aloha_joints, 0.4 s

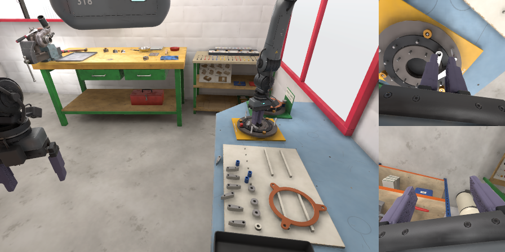R joints 65 56 -95 126 -76 -26 157, 307 -242 259, 0 0 -100, 0 100 0, 94. L joints 6 88 -105 92 9 -5 -91, -7 586 93, 0 0 -100, -2 -100 0, 17. Torso joints 617. Base. Camera 753 -5 613, -82 25 -52, 30 95 -1
[0.103, 1.531, -1.827, 1.613, 0.154, -0.080, -1.595, 0.18, 1.128, 0.980, -1.654, 2.193, -1.335, -0.459, 2.739, 1.00, 0.617, 0.000, 0.000, 0.000]

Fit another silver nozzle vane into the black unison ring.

[0.131, 1.552, -1.759, 1.814, 0.059, -0.260, -0.984, 0.28, 1.129, 0.980, -1.653, 2.193, -1.335, -0.459, 2.740, 1.00, 0.617, 0.000, 0.000, 0.000]
